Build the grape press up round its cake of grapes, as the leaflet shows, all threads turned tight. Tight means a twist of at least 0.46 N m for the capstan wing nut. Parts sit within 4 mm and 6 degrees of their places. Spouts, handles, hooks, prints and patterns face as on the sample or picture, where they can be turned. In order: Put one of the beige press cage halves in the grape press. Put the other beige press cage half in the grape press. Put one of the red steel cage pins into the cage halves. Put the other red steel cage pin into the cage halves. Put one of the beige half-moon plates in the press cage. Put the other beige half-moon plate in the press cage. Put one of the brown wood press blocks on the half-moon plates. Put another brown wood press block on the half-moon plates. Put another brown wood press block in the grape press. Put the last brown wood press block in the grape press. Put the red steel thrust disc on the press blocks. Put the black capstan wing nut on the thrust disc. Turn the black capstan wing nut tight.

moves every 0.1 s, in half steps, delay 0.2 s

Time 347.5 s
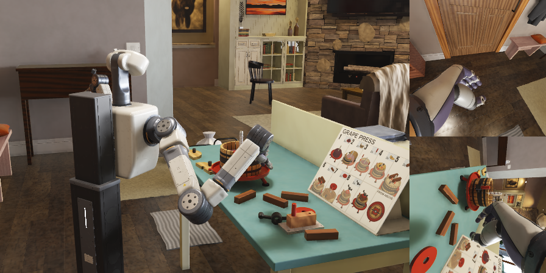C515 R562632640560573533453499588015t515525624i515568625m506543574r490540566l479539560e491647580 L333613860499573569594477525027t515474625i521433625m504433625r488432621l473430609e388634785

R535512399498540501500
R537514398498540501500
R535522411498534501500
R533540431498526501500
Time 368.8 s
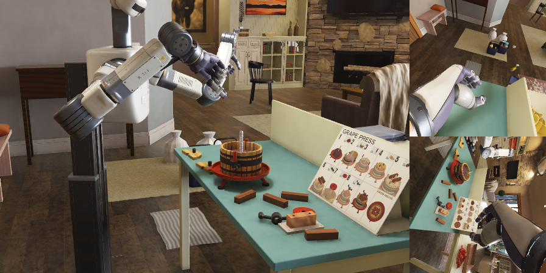C515 R513547554567574498506497600016t515525624i516569626m507544574r490540566l478539559e419559523 L542557829559573535569478431034t515478625i521427627m504430626r488434620l473431609e505578744

Li502484497m502477498r501509461l502518461
Lt500509498i501493498r500500481l501505470
Lr500499494l501500488
Lr500500498l501500497
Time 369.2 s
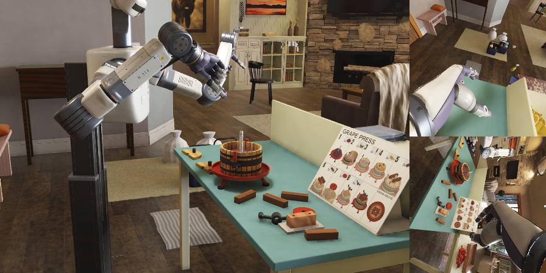C515 R513547554567574498506497600016t515525624i516569625m507544574r490540566l478539559e419559523 L542557829559573535569478431096t515511623i524396625m506395626r490461572l478462569e505578744

L499506503499500503500t500488502i500511501m500511500r500499496l500499497
L495518508497502511500i500511501m500512500
L489532513494504520500t500487501i500510500m500511500
L483546518490504530500t500490500i500508499m500511500
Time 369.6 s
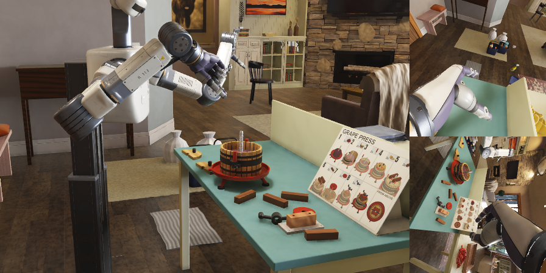C515 R513547554567574498506497600016t515525624i516569626m507544574r490540566l478539559e419559523 L541557829558573535569478431091t515506624i524402626m506399626r490460567l479461561e504578745

L477556521488506535500t500491499i500509499m500512499
L475562520487508536500t500490500i500510500m500512500
L471564518485508537500t500490500i500512500m500512500
L467566515485508537500t500489500i500512500m500512500e492508507
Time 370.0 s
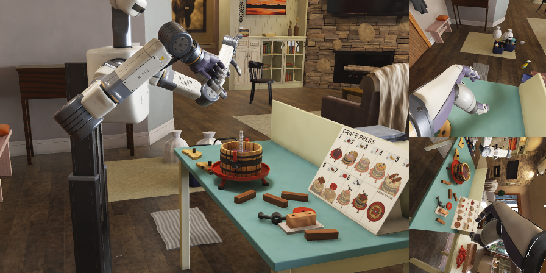C515 R513547554567574498506497600016t515525624i516569625m507544574r490540566l478539559e419559523 L537567833543586528570488430063t515493625i524415625m506414625r490460566l478461559e502580750

L465568512484508535500t500491500i500505500m500505500e492512502
L466572509486508534500t500498500i500504500m500504500e485520507
L459578509484508535500t500497500e478528513
L456580508483510534500e486524499
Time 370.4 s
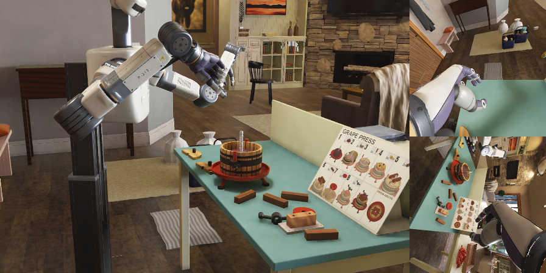C515 R513547554567574498506497600016t515525624i516569625m507544574r490540566l478539559e419559523 L530581835521596516568497426041t515481625i524426625m506426625r490460566l478461559e499583751

L453586507481510535500t500491498i500505499m500505499r500500498l501500499e486526497
L454590502481510535500t500498500i500501500m500501500r501500500l501500500
L452596501480512533500i500499500r500500501
L449598501481512530500r500500501
